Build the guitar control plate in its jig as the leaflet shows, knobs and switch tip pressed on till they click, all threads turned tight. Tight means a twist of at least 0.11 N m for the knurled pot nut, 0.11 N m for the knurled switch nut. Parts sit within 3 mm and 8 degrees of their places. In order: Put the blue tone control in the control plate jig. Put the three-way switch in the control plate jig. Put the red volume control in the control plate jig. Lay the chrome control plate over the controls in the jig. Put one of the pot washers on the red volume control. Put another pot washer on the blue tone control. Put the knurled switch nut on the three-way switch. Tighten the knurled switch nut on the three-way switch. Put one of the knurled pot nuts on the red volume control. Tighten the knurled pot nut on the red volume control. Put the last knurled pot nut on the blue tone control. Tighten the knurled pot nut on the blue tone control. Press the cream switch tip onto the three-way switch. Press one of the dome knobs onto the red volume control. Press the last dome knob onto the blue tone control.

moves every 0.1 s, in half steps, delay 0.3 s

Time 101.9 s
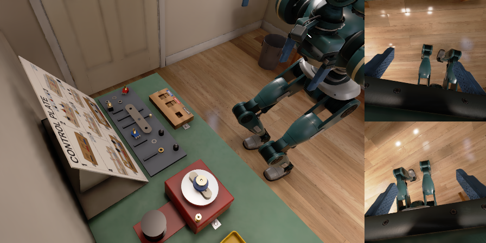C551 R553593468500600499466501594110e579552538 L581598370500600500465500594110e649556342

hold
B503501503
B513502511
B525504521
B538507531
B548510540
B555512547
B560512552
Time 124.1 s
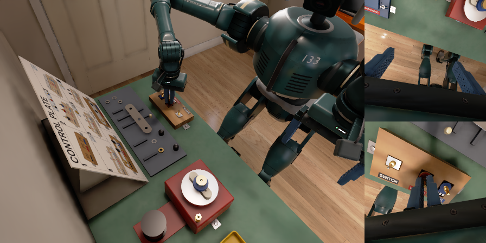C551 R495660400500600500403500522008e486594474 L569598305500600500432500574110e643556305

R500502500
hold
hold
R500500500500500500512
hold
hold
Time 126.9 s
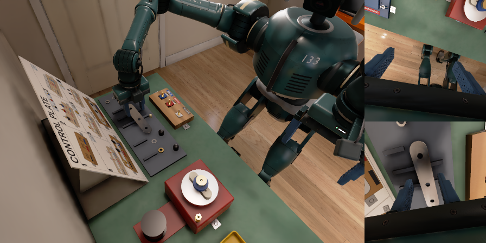C551 R465660386500600500580500559046e483590458 L569598305500600500432500574110e643556305

R500526500
R500528500500498500500
R500522500
R500514500
R500508500
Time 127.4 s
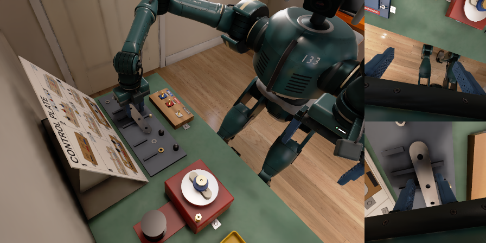C551 R465662386500600500580500560040e483591457 L569598305500600500432500574110e643556305

hold
hold
R500500500500500500460
hold
hold
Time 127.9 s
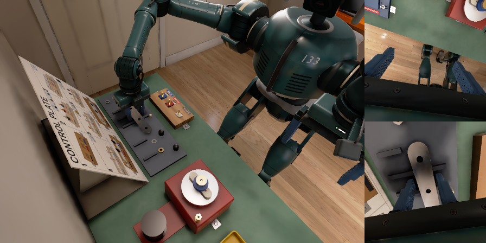C551 R465666386500600500580500560040e482592457 L569598305500600500432500574110e643556305

hold
hold
hold
R500482500500544500500e503484501
R503462501500588500500e505474502
R514458502498604501500e507472510
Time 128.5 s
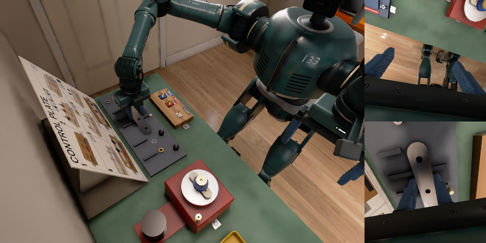C551 R465666386500600500580500560031e482593457 L569598305500600500432500574110e643556305

R528466507500604500500
R537474511500606500500
R545478514500606500500
R549482514500608500500e510480520
R551486513500608500500e510478515
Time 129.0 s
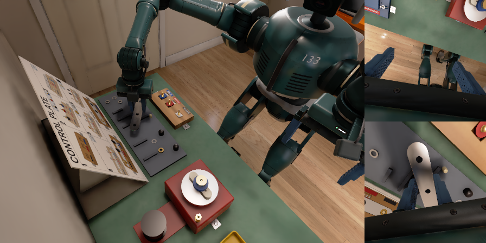C551 R469658387500600499599500485031e484587459 L569598305500600500432500574110e643556305

R553490512500606500500e508486516
R554494514500606500500e502506519
R552496515500608500500e503504516
R552498515500606500500e505494511
R554502514499606498500e506490508
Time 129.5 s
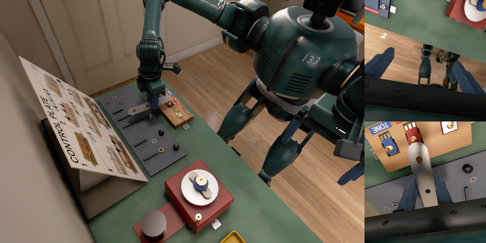C551 R482654390500600499542499409031e486583464 L569599305500600500432500574110e643556305

R551506513499608498500e505490506
R538506510500608500500e504490503
R528508507500600500500e502492499
R515506504500564500500
R505502502
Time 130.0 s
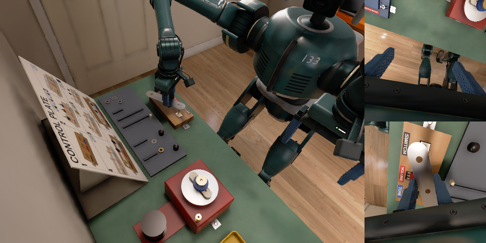C551 R496654394500600499447499415031e487582467 L569598305500600500432500574110e643556305

hold
hold
R500500500
R500504500500502500500
R500506500
R500510500
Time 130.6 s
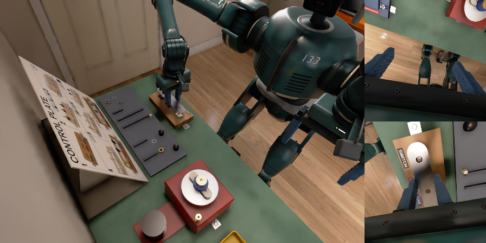C551 R499655395500600500420500440031e487581467 L569598305500600500432500574110e643556305

R502510499
R500510500
R500510500
R500512500
R500512500
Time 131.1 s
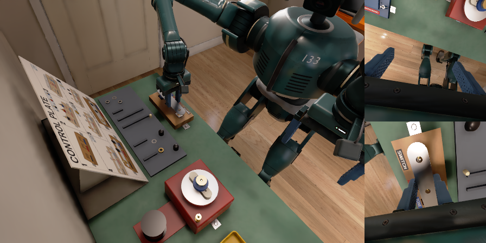C551 R499657395500600500419500441031e487582467 L569598305500600500432500574110e643556305

R500512500e496516500
R500512500e494524501
R500512500
R500510500
R500508500
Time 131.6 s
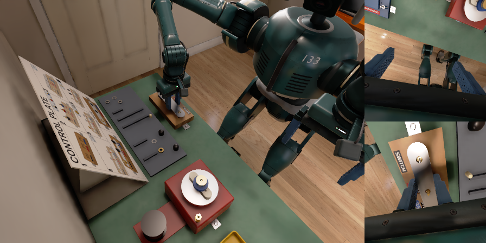C551 R499661395500600500419500441031e486583466 L569599305500600500432500574110e643556305

hold
hold
hold
R500500500500500500511
hold
hold
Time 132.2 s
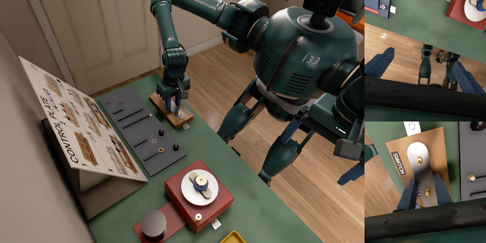C551 R499663395500600500419500441031e485586466 L569598305500600500432500574110e643556305

hold
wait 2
R500480500500456500500
R498460496502410499485
R491446482502390499500e502484495
R484444463500390500500e500478473
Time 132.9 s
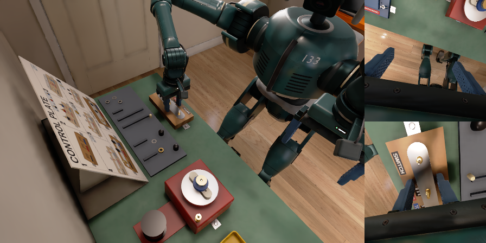C551 R499663395500600500419500441042e485586466 L569598305500600500432500574110e643556305

R475458439500390500500e495482449
R466480421502388499500e491492427
R463504414502390499500e488506417
R463520414500390500500e491514418
R463536415497390499500
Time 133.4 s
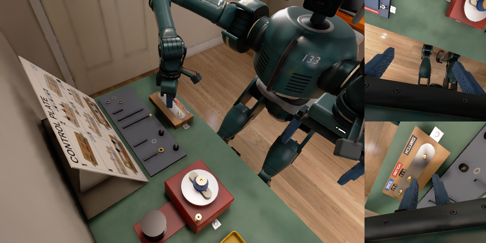C551 R496650387500600499499499400027e486582461 L570598305500600500432500574110e643556305

R466544421497390499500
R472542438498388501500
R480534459499396503500
R489520481498436501500
R497508495500476500500
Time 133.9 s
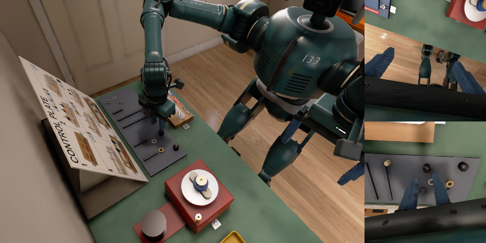C551 R486656365501600500585499447027e484588439 L569598305500600500432500574110e643556305

hold
R500500500
R498502501498502501494
R500514500
R500526500500500500500
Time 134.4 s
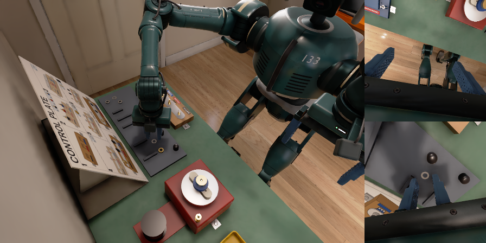C551 R484661359501600500600499494027e484592433 L569598305500600500432500574110e643556305

R501528497
R499522498
R500514500
R500508500
hold
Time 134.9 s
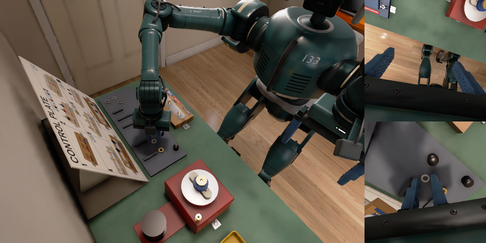C551 R484665359500600500600500494021e483594433 L569598305500600500432500574110e643556305

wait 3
R500502500
R502502499
R504504500
R513504498
R521504498
R526502499
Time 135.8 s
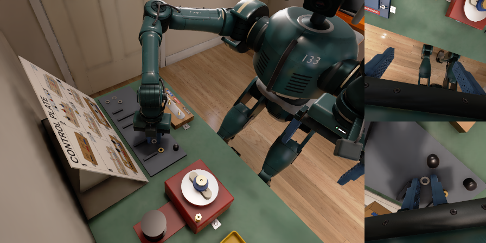C551 R484667359500600499600500494021e483595432 L569598305500600500432500574110e643556305

R521502498
R514502497500480500500
R508502498500442500500
R503502501500414500500
R499502503502406499500
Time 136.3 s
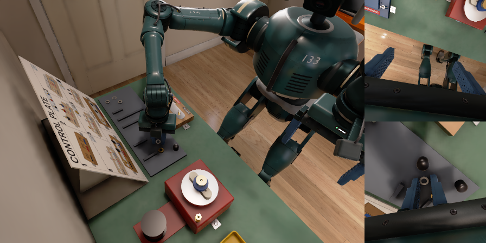C551 R488667359500600499600500495021e483595432 L569598305500600500432500574110e643556305

R499504503502426499500
R503502505500464500500
R509502509
R512502512
R518502514
